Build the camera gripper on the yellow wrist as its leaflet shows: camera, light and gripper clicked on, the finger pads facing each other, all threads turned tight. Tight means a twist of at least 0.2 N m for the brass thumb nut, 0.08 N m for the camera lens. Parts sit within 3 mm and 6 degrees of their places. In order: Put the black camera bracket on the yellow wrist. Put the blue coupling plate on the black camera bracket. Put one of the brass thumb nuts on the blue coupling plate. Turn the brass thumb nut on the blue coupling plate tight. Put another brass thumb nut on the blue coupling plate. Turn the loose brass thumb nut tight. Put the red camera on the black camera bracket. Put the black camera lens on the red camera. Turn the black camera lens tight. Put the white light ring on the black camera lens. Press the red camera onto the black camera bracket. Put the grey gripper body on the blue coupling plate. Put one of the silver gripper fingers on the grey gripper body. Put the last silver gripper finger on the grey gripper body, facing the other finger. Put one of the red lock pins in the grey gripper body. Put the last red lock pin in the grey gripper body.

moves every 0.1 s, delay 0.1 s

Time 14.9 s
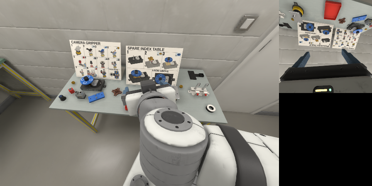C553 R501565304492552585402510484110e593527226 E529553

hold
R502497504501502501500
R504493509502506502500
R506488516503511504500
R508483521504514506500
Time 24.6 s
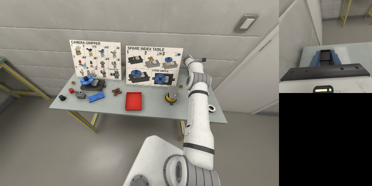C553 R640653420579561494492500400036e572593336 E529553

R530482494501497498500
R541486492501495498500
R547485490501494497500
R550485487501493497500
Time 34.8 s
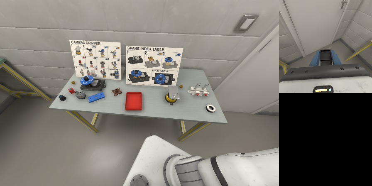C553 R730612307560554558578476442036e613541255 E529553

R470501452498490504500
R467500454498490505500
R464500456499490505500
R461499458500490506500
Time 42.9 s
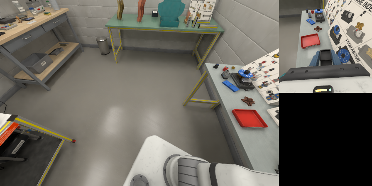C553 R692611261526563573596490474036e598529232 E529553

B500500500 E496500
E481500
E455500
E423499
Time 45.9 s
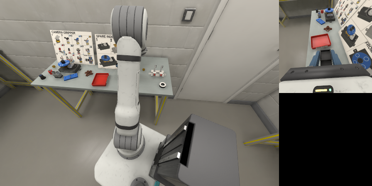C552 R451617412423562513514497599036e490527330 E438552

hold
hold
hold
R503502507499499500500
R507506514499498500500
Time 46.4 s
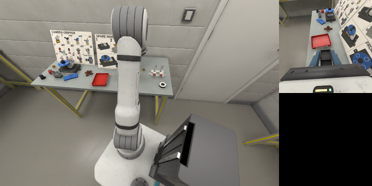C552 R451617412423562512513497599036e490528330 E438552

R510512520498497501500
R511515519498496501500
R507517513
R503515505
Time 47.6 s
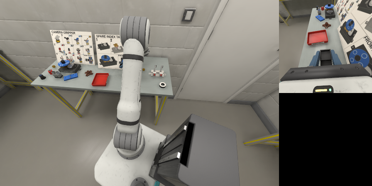C552 R455626420422562507509500600036e493536342 E438552

R501503496
R501502496
hold
hold
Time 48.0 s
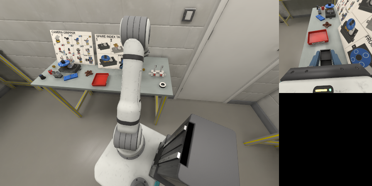C552 R455627419422562507509500600037e493536342 E438552

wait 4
R501500500
R501501500
R501503500
R501504500
R500505500
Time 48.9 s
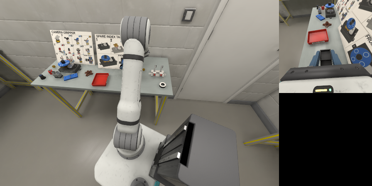C552 R456627419422562507509500600036e493536342 E438552

R500505500
hold
hold
hold
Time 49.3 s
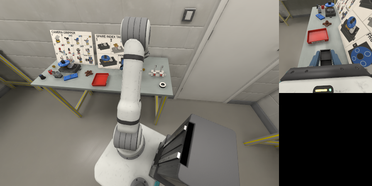C552 R456629419422562507509500600037e493537343 E438552

R500500500
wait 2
R500503500
R500507500
R500510500
R500510500
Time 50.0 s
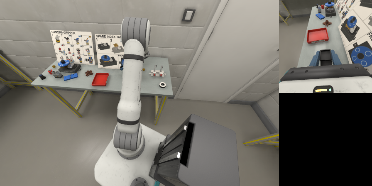C552 R456631419422562507509500600036e493537343 E438552

R500509500
R500507500
hold
hold
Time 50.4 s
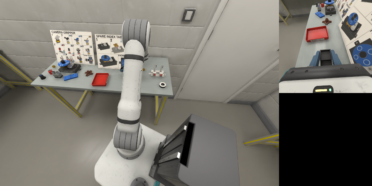C552 R456634419422562507509500600037e494539345 E438552

hold
hold
hold
R500501500499500500512
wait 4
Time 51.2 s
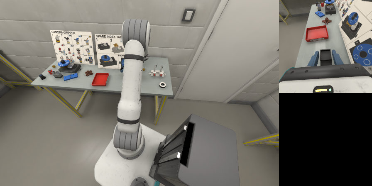C552 R456635419422562507509500600048e493539345 E438552

hold
R502495500
R506488499
R509481499
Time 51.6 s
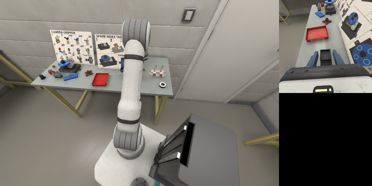C552 R456634419422562507509500600049e494539345 E438552

R510477499
R501480498500498500500
R483489497500494499500
R465499496500491497500
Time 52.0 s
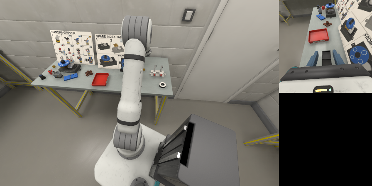C552 R459626419422562506508500600049e494535341 E438552

R454505495499490496500
R450507492500490497527
R449509490500490497500
R450509489500489497500
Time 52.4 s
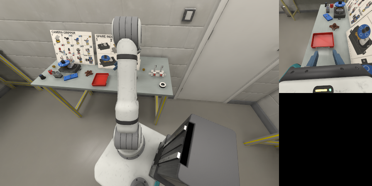C552 R442627416424565496494500600049e486536343 E438552

R450509487500489497500
R451509485501489497500
R451508482501490497500
R452508481501490497500
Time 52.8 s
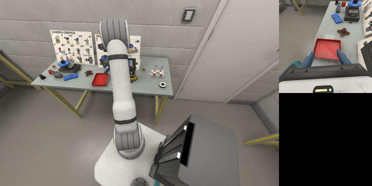C552 R418631410430569483477500597076e475538345 E438552

R453508479501490497500
R455508479501490497500
R457507478501490497500
R464506480501492498500
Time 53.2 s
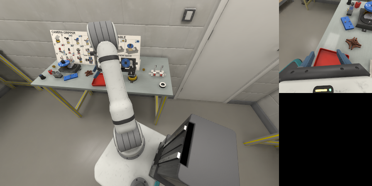C552 R399635401436573474463500593076e464540344 E438552

R474505485501494499500
R486502491
R494501496500499500500
hold
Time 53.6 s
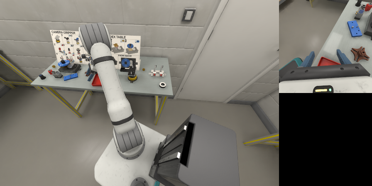C552 R389636395440574471456500590076e457541343 E438552

hold
hold
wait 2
B504500500
B511500500
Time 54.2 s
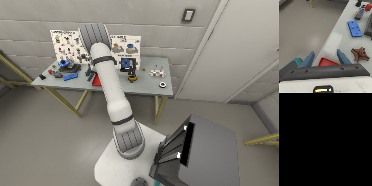C552 R389636395440574470456500590076e457541343 E438552

B520500500
B528500499
B534500499
B540500499
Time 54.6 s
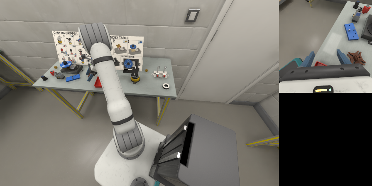C552 R389636395440574471456500590076e458541342 E438552

B545500499
B549500499
B550500498
B550500498
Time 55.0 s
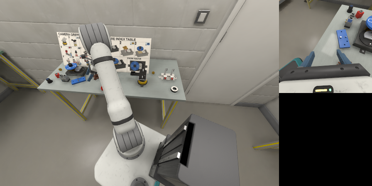C552 R389636395440574471456500590076e459541342 E438552

B549500498
B547500498
B542499497
B536499497
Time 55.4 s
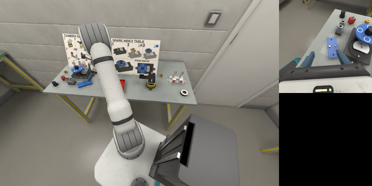C552 R389637395440574470456500590076e459541342 E438552

B530499498
B522499499
B514499499
hold
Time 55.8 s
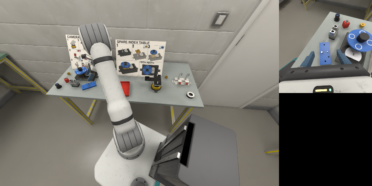C552 R389637395440574470456500590076e458541342 E438552

hold
hold
R500508499 B500500500
R499516499
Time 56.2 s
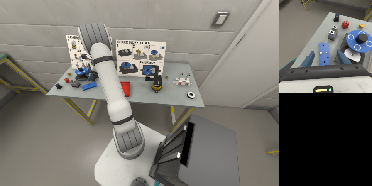C552 R389637395440574471456500590076e457541343 E438552

R499518499
R499515499500499500500
R500509499
hold
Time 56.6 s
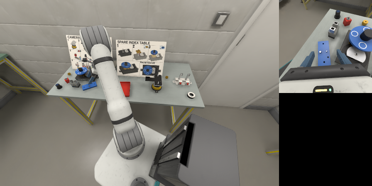C552 R389643394440574470456500590076e455544345 E438552

hold
hold
hold
R497507496
R495514492
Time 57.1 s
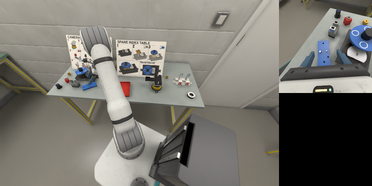C552 R389644394440574470455500590076e455544346 E438552

R494518490
R495516492
R495514494
R496513496
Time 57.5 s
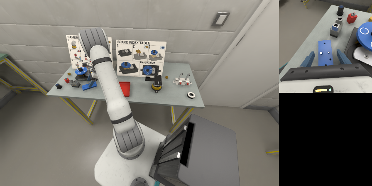C552 R387650391440574470455500590076e453546347 E438552

R496512497
R497510498
R498506498
hold
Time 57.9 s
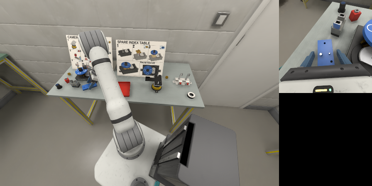C552 R385655390440574470455500589075e451548348 E438552

hold
R500500501500500500460
R500500501500500500460
R500500500500500500460
R500499500500500500460
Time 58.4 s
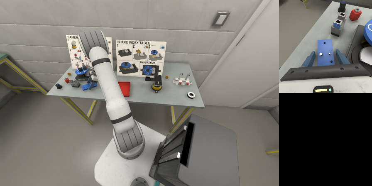C552 R385656390440574470455500589070e451549348 E438552

R500499500500500500460
R500499500500500500490
R500499500500500500490
R500499500500500500490
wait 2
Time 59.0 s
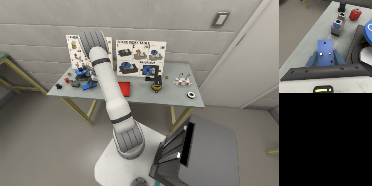C552 R385656390440574470455500589053e451549348 E438552

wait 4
R501499499
hold
hold
hold
R501487502500501500500
R503476505501502500500
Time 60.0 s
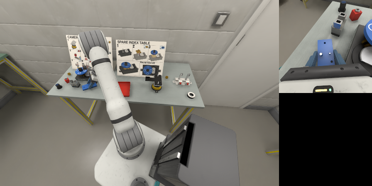C552 R385656389440574470455500589053e451548348 E438552

R507467513503505501500
R512465520505507502500
R517461527506510503500
R521458530507512504500
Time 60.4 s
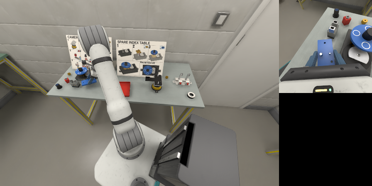C552 R387646393438575475460497592053e455542344 E438552

R528459531507514503500
R534463529506516502500
R540470527504518502500
R544477525502519502500
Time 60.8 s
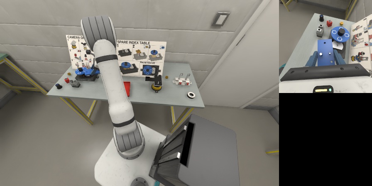C552 R399628407432573497481486597053e465534337 E438552

R548484522501519501500
R549486519501519501500
R550490515500519501500
R551492512499519501500
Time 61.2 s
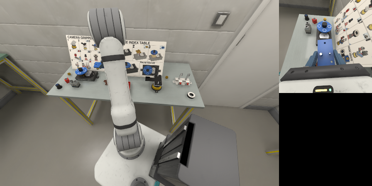C552 R415621416432571515505484599053e474528331 E438552

R552494510499520501500
R552495508499520501500
R552497505498519501500
R553499502498519501500
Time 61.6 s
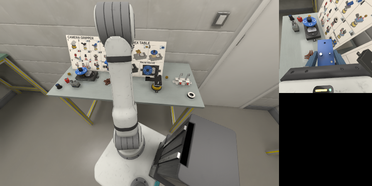C552 R440618421438570535536485592053e482525325 E438552

R553500499498520501500
R552500497498519501500
R551500495497519501500
R552501493497519501500
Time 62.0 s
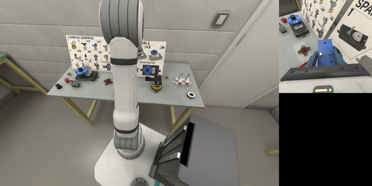C552 R462617422449570549560489579053e487522319 E438552

R551501489498520501500
R550501487498520501500
R549502485498519501500
R549502483498519501500
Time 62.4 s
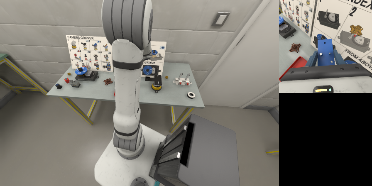C552 R483618418463571559580493559053e491519312 E438552

R548503480498519501500
R546502478498519501500
R545502476498520502500
R544502474498520502500
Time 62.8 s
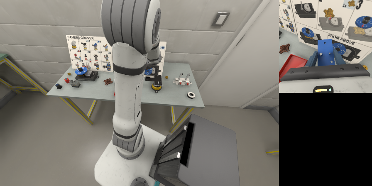C552 R501619411476572565592495539053e493517305 E438552

R543502471498520501500
R541503470498519501500
R537505470499518501500
R532508473499517501500
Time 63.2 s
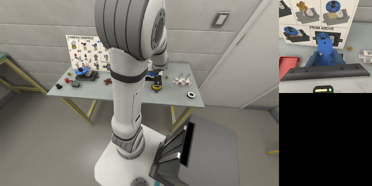C552 R520620400494573568599499511053e493516297 E438552

R520510483499511501500
R508511493
R501508499
R499503500500500499500
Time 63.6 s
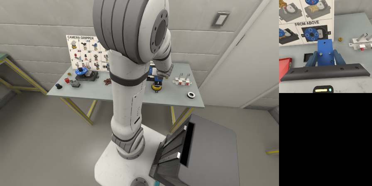C552 R531624391505574567600501492053e494516296 E438552

hold
hold
hold
hold
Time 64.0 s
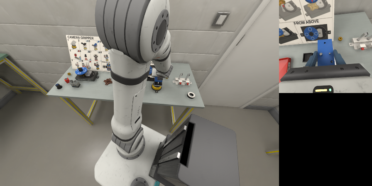C552 R531625391506574566600500491053e494516296 E438552

hold
hold
hold
R500500500
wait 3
R502504500501500500500
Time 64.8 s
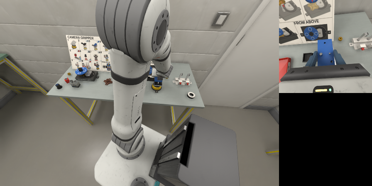C552 R531626391506574566600500492053e494516296 E438552

R504507501
R504506500501500500500
hold
hold
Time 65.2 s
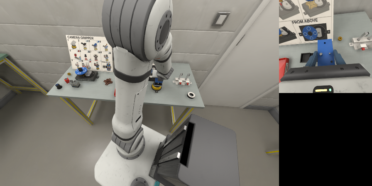C552 R532628391506574567600500492053e496516298 E438552

hold
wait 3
R499499501
hold
R499501500
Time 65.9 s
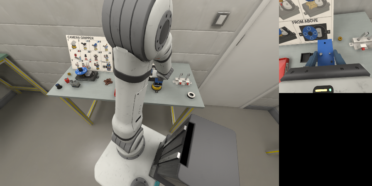C552 R532628391506574567600500492053e496516298 E438552

R500503500
R500504500
R500504500
R500503500
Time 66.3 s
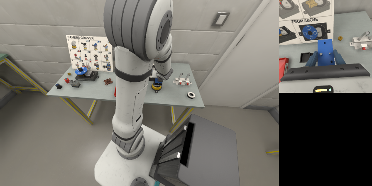C552 R532629391506574567600500492053e496517299 E438552

hold
hold
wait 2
R500502500
R500506500
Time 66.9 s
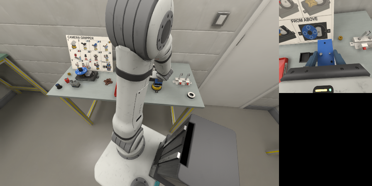C552 R532630391506574567600500492053e497517300 E438552

R500508500
R500507500
R500506500
R500506500
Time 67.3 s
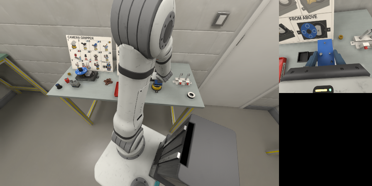C552 R532633391506574567600500492053e498517302 E438552

hold
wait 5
R500500500500500500513
hold
hold
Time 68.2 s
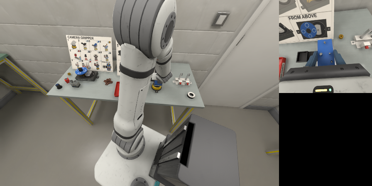C552 R532634391505574567600500492053e499518303 E438552

hold
R499499500
R499494498
R499488496
